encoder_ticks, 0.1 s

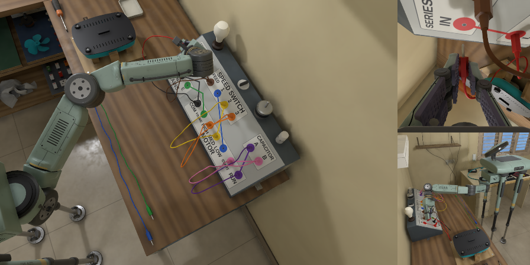R joints -44 111 96 61 -59 -97 47, 889 318 175, 18 77 -61, -79 -26 -55, 13. Torso joints 556. Base. Camera 531 -303 1008, 26 31 -91, 88 -46 10
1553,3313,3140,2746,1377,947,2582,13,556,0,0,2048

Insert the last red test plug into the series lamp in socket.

1560,3311,3154,2741,1372,958,2573,4,557,0,0,2048
